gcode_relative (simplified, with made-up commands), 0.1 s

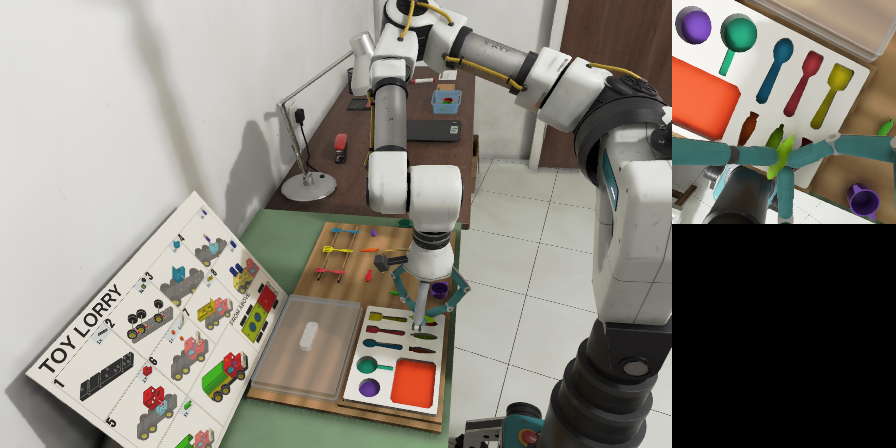R 334 31 40, 4 2 -100, -2 -100 -2, 9, tips 0 -13 166, 8 6 166, -8 6 166. Camera 255 610 699, 30 -76 -58, -95 -30 -9

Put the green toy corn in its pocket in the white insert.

G91 G1 X-0.7 Y0.9 Z-3.9 A0.0 B0.0 C0.0 S0.0
